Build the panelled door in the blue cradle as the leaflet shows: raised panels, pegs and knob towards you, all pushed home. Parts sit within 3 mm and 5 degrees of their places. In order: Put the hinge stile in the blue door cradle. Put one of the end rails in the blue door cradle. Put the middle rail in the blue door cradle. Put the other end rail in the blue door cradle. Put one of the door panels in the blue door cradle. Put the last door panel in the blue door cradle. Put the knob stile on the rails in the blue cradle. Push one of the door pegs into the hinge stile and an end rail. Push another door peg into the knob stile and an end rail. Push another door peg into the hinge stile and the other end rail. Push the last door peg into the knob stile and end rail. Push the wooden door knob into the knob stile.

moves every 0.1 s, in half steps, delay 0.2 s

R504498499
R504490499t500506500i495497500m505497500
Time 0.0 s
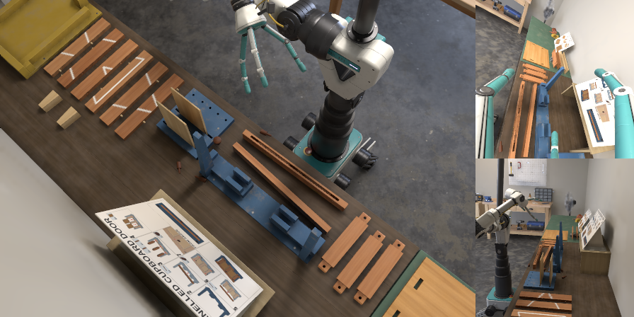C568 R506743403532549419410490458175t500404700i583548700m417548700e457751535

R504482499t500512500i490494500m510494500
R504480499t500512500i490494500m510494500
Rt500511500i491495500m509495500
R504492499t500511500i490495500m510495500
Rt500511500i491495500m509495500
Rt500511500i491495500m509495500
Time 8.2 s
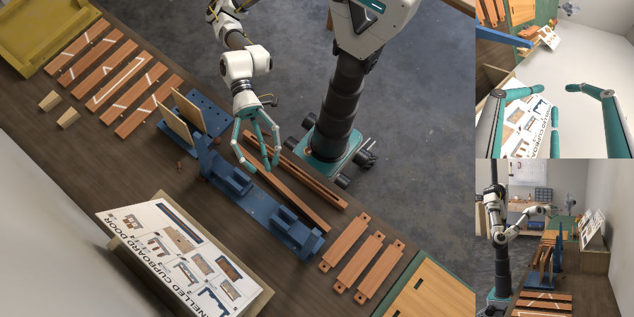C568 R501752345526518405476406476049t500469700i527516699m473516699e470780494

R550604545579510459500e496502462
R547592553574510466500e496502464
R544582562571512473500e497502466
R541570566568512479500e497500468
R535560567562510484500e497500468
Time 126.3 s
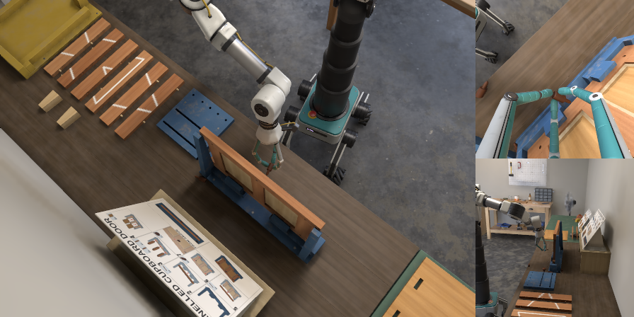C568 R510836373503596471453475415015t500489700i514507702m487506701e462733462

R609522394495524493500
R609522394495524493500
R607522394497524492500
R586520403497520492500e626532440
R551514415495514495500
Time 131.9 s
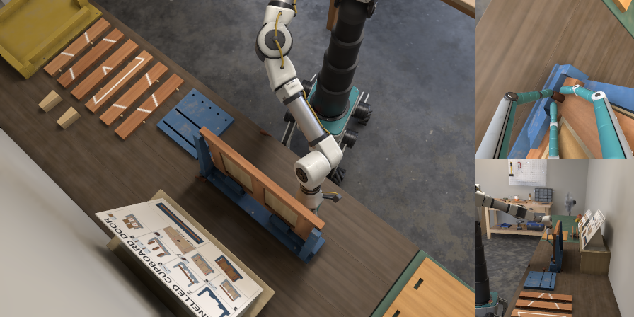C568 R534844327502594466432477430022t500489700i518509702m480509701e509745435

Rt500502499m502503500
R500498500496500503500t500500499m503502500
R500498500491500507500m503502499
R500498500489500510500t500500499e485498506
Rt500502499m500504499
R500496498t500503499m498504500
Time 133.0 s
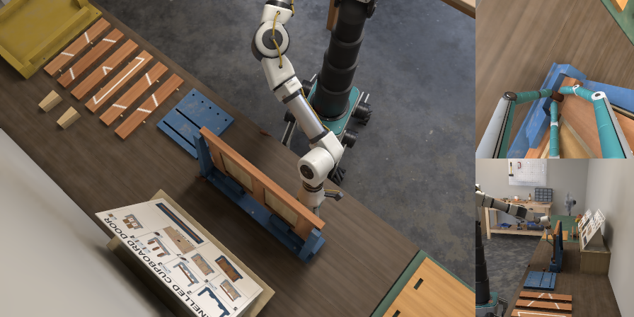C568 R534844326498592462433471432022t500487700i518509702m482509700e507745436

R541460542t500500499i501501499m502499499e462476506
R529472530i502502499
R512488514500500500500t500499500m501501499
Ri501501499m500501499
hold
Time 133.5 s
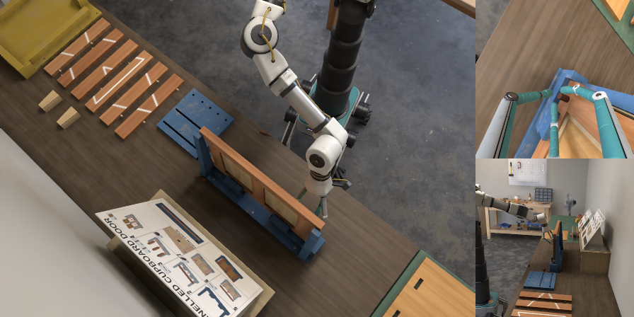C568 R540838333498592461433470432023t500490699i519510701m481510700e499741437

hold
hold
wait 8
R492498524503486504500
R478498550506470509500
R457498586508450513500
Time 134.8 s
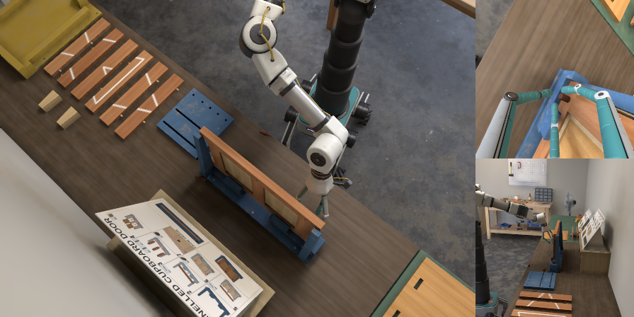C568 R540838334498592462434470431024t500489700i519511700m481511699e498741438

R446498610511434517500e396460547
R438498623511426517500e389450556
R437500629511422517500
R438500631510420515500
R440500631510418515500
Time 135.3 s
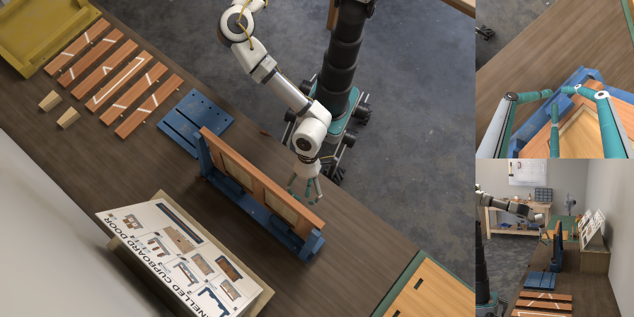C568 R530838354503594467471469409024t500489700i519511700m481511699e476733448

R440500631510418513500e420450569
R439500629508420511500e426444570
R437500627507420509500
R437500629506420509500e434466583
R439500629505418507500e434480597
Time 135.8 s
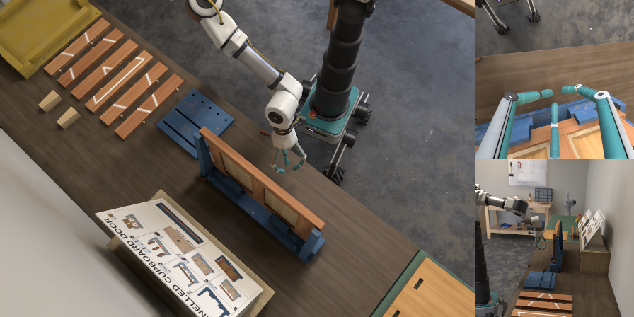C568 R517839382511597477530474408024t500489700i519511700m481511699e458722464

R441502629503418506500e439492603
R442508622503422504500e447498601
R449516611502430502500e457514598
R465528576500452502500e474528569
R484536541500474502500e490536538
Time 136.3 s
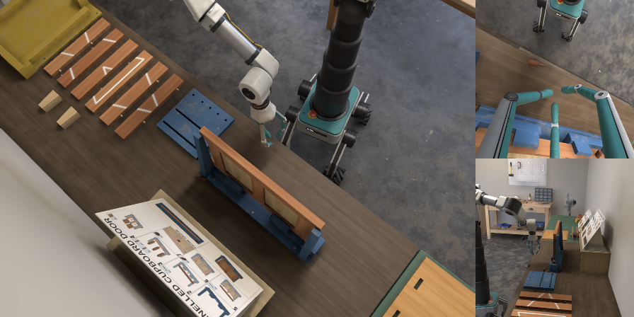C568 R503840410517598487577478441024t500489700i519511700m481511699e446721485

R496530513e500524510
Re501514504
hold
hold
R502498502500500500500
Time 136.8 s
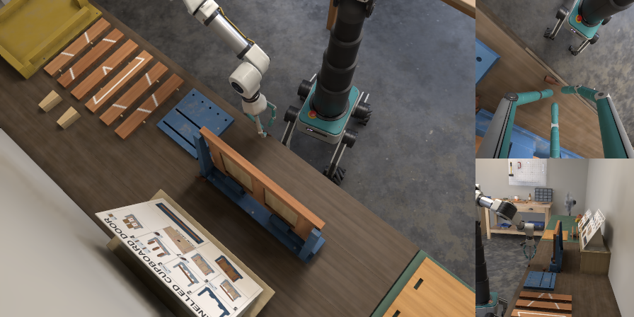C568 R500846417519598490586479454024t500489700i519511700m481511699e445725490

hold
hold
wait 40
R497510509
R490526516
R484546525
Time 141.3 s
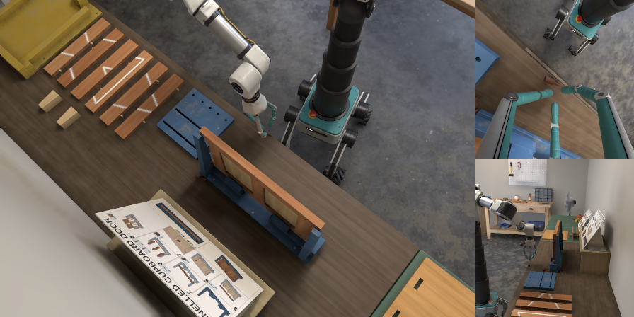C568 R500846418519598490586479454024t500489700i519511700m481511699e444726490

R482556527
R485558523
R492552513
R501538506
R504524501
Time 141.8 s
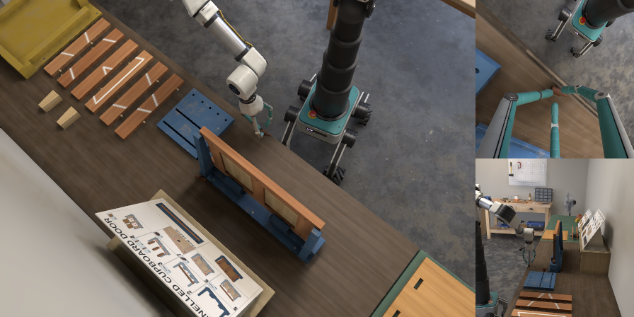C568 R496856422519598490586479454024t500489700i519511700m481511699e445731492

R506510499
hold
hold
Ri497499500m502499501
Rt500499500i498499501
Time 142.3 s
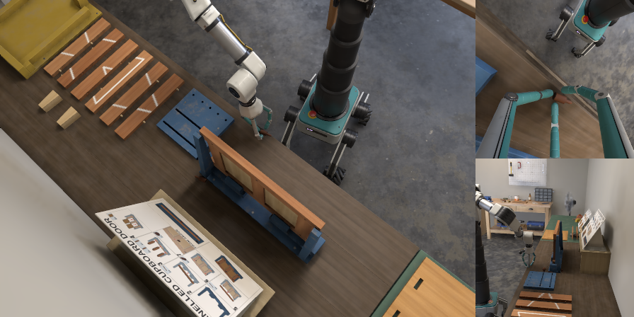C568 R496860422519598490586479454024t500490699i519511700m481511699e445733492

Rt500498501i498499501m502499501
Ri498499501m502499501
Rt500497501i497498500m502499501
Ri496498500m503498501
Ri496498500m504498500
Ri496498499m504498499
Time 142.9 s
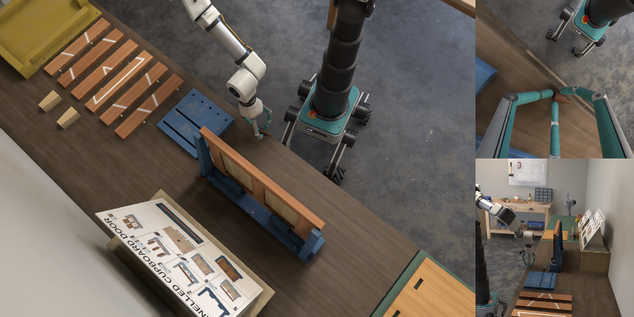C568 R497860422519598490586479454018t500489700i515509701m484509701e445733492

Ri495497499m505497499
Ri495497498m506497498
Rt500498501i495499499
Rt500499501m505499499
hold
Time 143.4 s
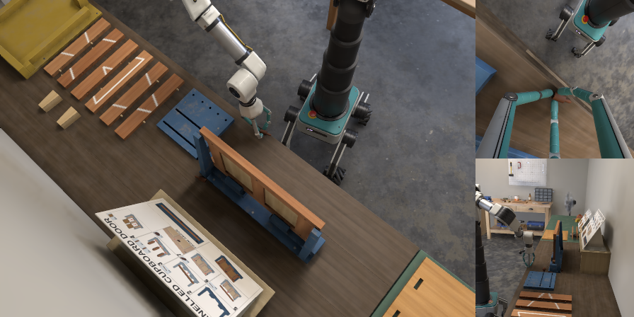C568 R497860422519598490586479454014t500489699i513505701m486507701e445733492

Rt500500501
R502498502
R502492502
R504476501e494482503
R504454499t500499499
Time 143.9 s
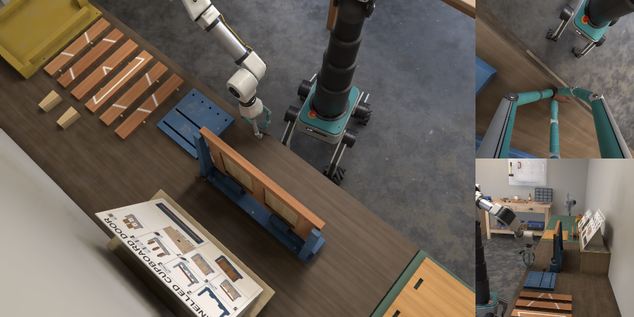C568 R496860422519598490586479454014t500490700i513506701m486507701e445733492

R509434491500506500500t500500499
R518424473502518500500
R534418448502534498500
R552416421502552498500
R561416401504562497500e521484440
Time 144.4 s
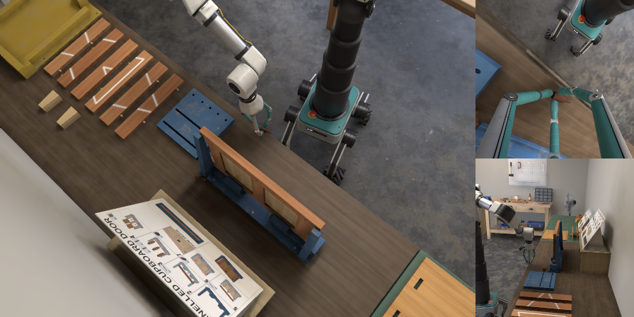C568 R498849419518598489583478449014t500489700i513506701m486507701e444727491

R566416394503568495500e529484427
R568416392501570494500e535486424
R568416392501570492500e537486425
R568416392499570492500e541490427
R566418392499570492500e547488424
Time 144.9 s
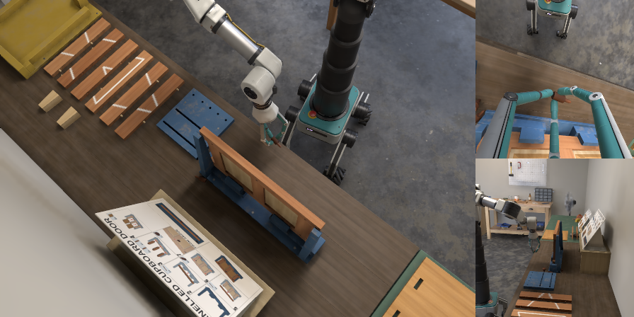C568 R509833400515598484555478419014t500489700i513506701m486507701e449725479

R568418392498570490500e551484423
R568416392498570490500
R568416394496568488500
R568416394496568488500
R566416394496568488500
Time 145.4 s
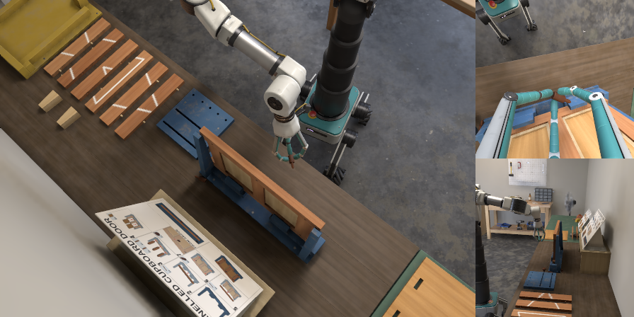C568 R524814374511597476500476403014t500489700i513506701m486507701e462721459

R566416392496570486500e580478427
R568418394494568485500e582474430
R566420394494568485500e587478436
R552432405494558487500e584484442
R525448417494542491500
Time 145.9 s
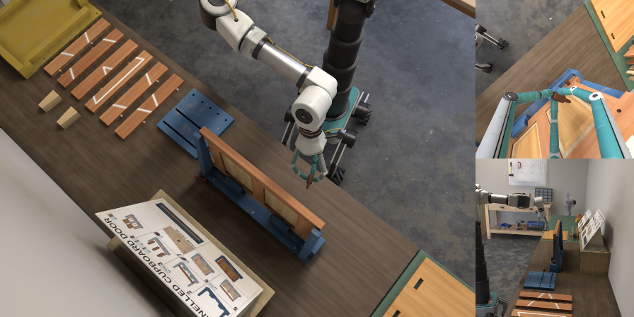C568 R537797350506595470451476416014t500489700i513506701m486507701e480716443

R500472435495524495500
R483488454
R481496471
hold
hold
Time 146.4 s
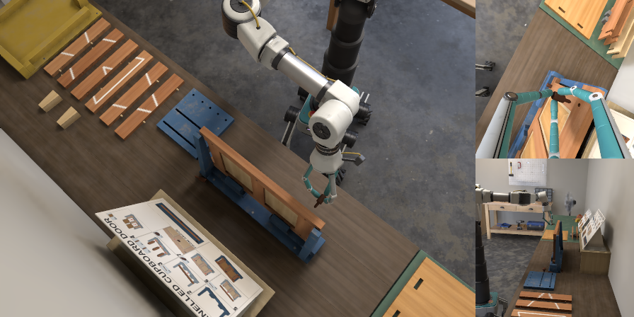C568 R540789334503594466431478431014t500489700i513506701m486507701e489715437

hold
R502498502
hold
R502498500
R501496496502502500500
R503494491502504500500
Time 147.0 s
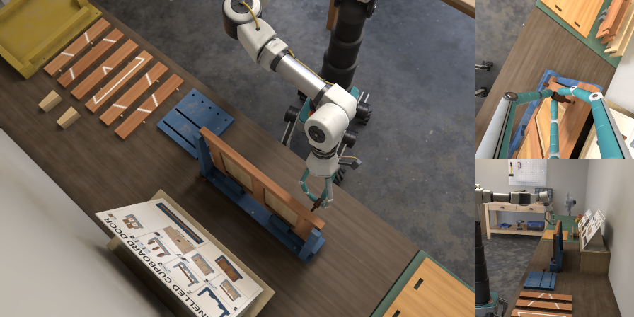C568 R539789332504594466431478432014t500489700i513506701m486507701e489716437

R501494492
R499496492
R495498495
R495500495
R497500494
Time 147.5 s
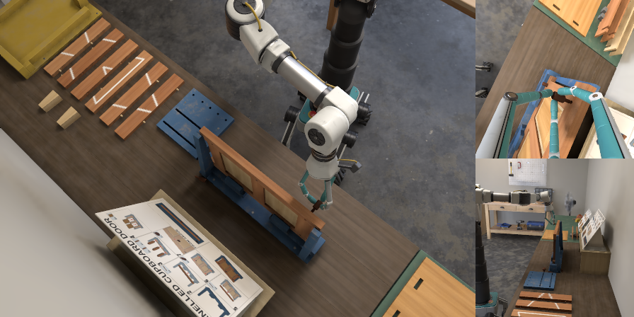C568 R538788331503594466429478433014t500489700i513506701m486507701e491715436

R497500494
hold
R502498500
hold
hold
